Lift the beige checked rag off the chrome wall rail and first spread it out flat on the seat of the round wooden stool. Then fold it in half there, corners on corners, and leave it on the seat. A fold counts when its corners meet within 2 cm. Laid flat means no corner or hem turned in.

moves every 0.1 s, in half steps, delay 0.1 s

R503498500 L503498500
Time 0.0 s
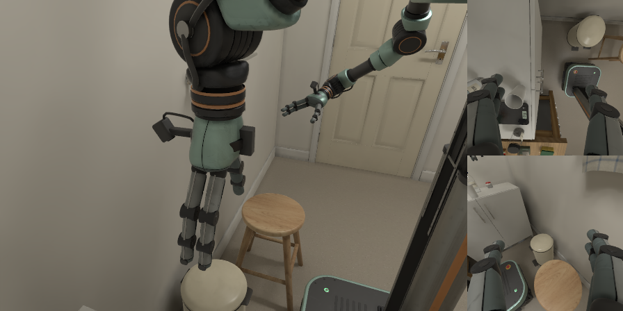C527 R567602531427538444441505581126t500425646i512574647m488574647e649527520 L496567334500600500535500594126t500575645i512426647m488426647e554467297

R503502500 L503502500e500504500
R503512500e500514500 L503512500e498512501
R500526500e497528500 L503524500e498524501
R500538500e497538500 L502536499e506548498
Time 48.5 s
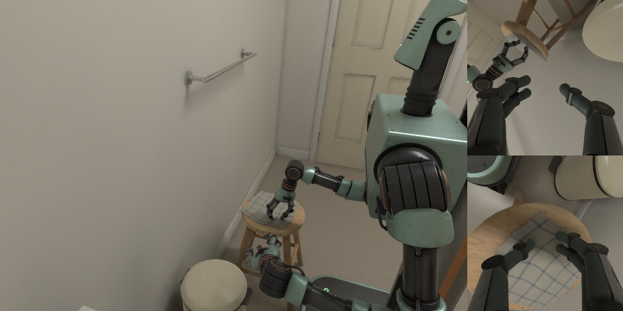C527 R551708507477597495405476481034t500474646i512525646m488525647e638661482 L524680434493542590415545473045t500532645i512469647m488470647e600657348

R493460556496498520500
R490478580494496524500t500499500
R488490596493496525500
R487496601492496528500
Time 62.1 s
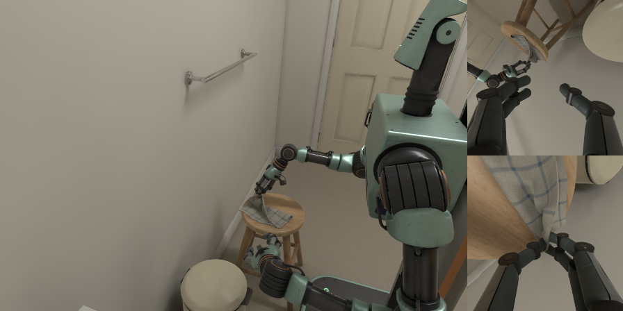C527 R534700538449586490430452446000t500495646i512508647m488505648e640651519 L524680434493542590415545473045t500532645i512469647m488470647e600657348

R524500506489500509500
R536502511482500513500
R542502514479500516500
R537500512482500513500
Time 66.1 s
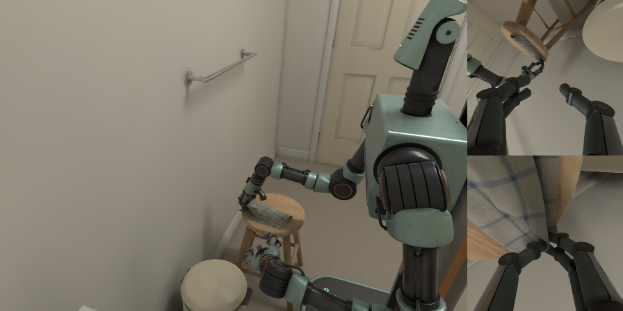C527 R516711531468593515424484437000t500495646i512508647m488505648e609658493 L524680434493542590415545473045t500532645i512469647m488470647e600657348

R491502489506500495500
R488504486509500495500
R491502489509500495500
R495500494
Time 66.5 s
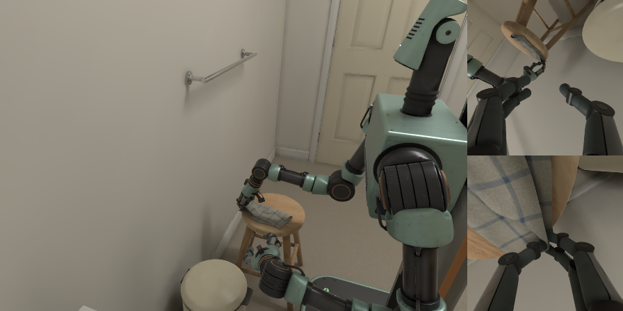C527 R515712529471594519424489436000t500495646i512508647m488505648e607658490 L524680434493542590415545473045t500532645i512469647m488470647e600657348

hold
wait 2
Rt500507496i500495497m500492496
Rt500496499i500504499m500504498
Rt500483500i500513500m500516499
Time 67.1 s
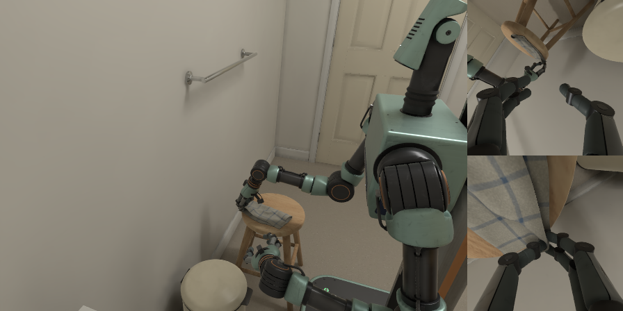C527 R514712529471594520424491436000t500495646i512508647m488505648e605658489 L524680434493542590415545473045t500532645i512469647m488470647e600657348

Rt500479500i500516500m500520499
Rt500481500i500514500m500519500
Rt500490500i500508500m500510500
Rt500497500
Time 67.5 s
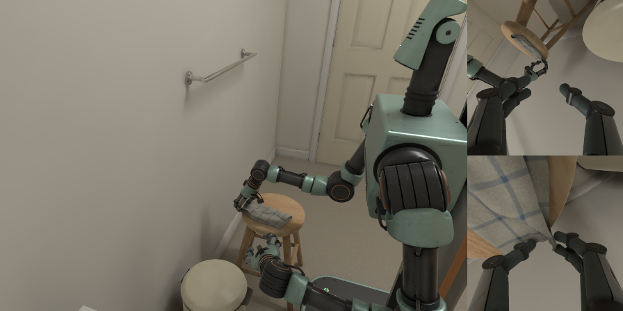C527 R514712529471594520424491436031t500475645i512523646m488523646e605658489 L524680434493542590415545473045t500532645i512469647m488470647e600657348

hold
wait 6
R500494500
R500486500
R500478497
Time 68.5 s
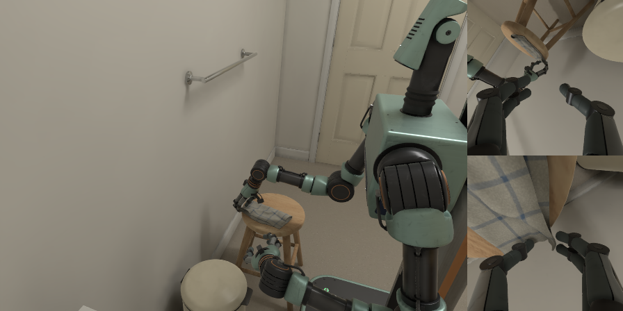C527 R514711529471594520424491436034t500474645i512525646m488525646e605658489 L524680434493542590415545473045t500532645i512469647m488470647e600657348

R500472497
R500476497
hold
hold
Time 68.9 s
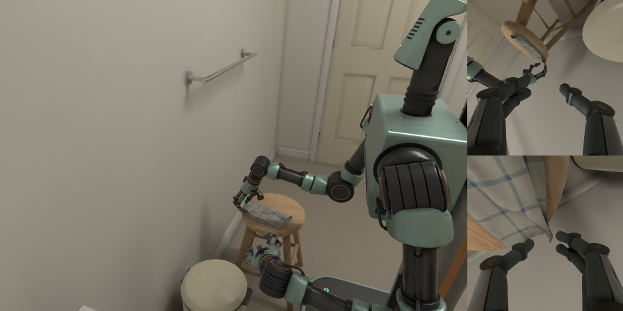C527 R514707528471594520424491436034t500474645i512525646m488525646e605658489 L524680434493542590415545473045t500532645i512469647m488470647e600657348

hold
R493506495
R486512491
R483514486
R481512482
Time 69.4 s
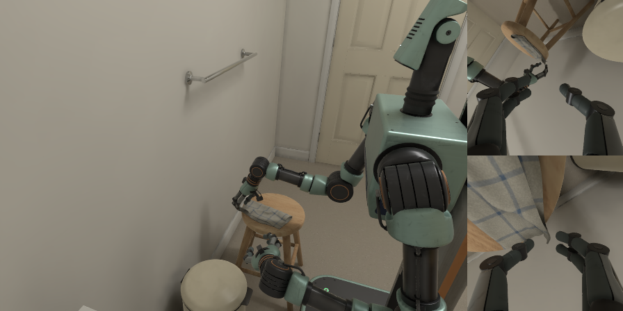C527 R512708528471594520424491436034t500474645i512525646m488525646e604657488 L524680434493542590415545473045t500532645i512469647m488470647e600657348

R480508477
R480504477
R483506480
R483510486
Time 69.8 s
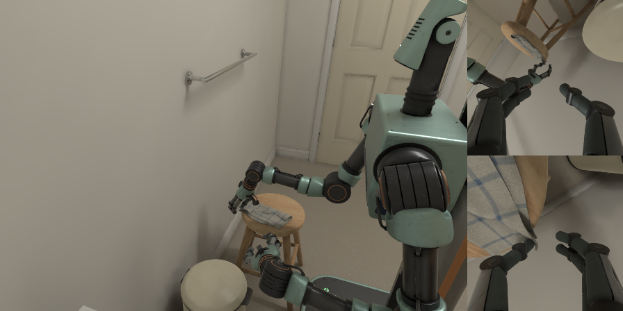C527 R508711523472594520424491436034t500474645i512525646m488525646e600656485 L524680434493542590415545473045t500532645i512469647m488470647e600657348

R485516489
R488518492
R492516497
R496510498
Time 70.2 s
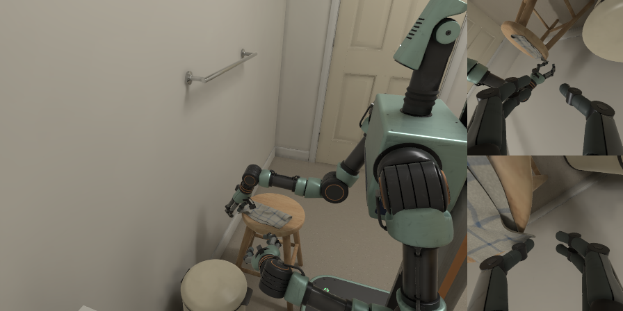C527 R505714521472594520424491436034t500474645i512525646m488525646e597655484 L524680434493542590415545473045t500532645i512469647m488470647e600657348

R498504501
R500498500
R500486500
R502472499
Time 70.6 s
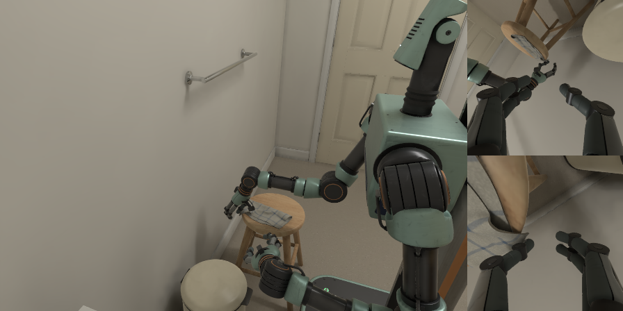C527 R504715521471594520424491436034t500474645i512525646m488525646e596655484 L524680434493542590415545473045t500532645i512469647m488470647e600657348

R504458499
R506454498
R504466499
hold
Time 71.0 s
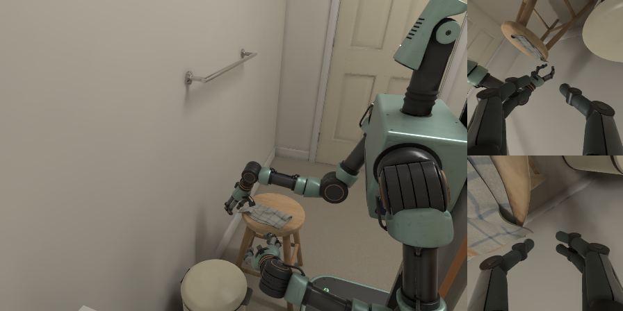C527 R505708521471594520424491436034t500474645i512525646m488525646e597655483 L524680434493542590415545473045t500532645i512469647m488470647e600657348

hold
hold
R515500514
R529500528498500501500
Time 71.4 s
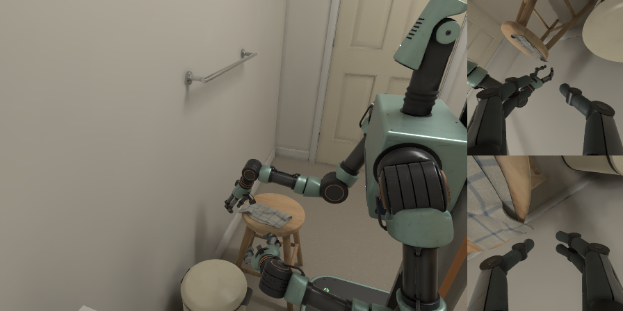C527 R505707521471594520424491436034t500474645i512525646m488525646e597655483 L524680434493542590415545473045t500532645i512469647m488470647e600657348

R545502543497500503500
R551502549
R555510551496500501500
R549514547
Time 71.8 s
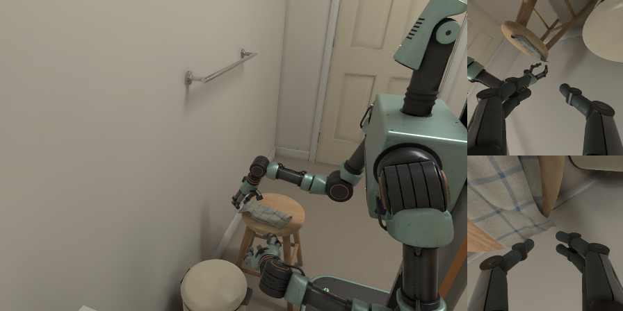C527 R513707528470594519424489436034t500474645i512525646m488525646e604657489 L524680434493542590415545473045t500532645i512469647m488470647e600657348

R538520538498500501500
R524520524
R515514514
R508506509
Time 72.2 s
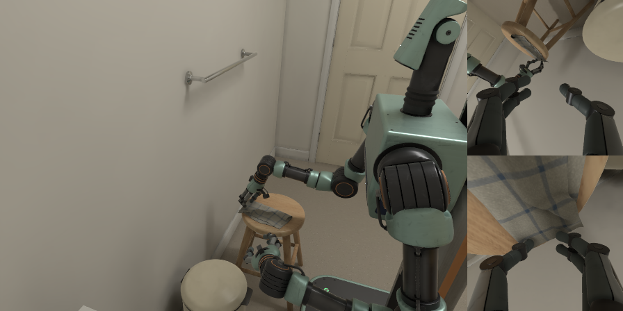C527 R521712536470594517424487436034t500474645i512525646m488525646e612658497 L524680434493542590415545473045t500532645i512469647m488470647e600657348

R508502509
R509498511
R511498512
R512498514
